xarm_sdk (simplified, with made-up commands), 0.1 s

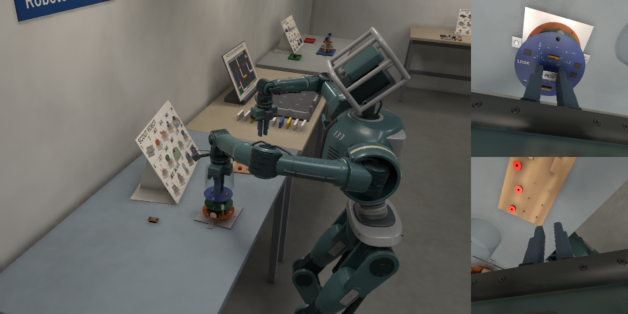R 360 -382 1022, -1 0 -100, -82 -58 1, 16. L 507 11 965, -1 0 -100, -26 -97 0, 21. Base. Camera 379 1327 1819, 5 -88 -48, -100 -7 4
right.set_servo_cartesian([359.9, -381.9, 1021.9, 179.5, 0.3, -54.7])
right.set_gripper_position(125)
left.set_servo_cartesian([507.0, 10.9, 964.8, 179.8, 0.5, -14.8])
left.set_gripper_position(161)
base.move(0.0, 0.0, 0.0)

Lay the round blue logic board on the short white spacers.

left.set_servo_cartesian([505.9, 7.5, 960.2, 179.9, 0.5, -15.1])
left.set_gripper_position(1)
base.move(0.0, -0.1, 0.0)
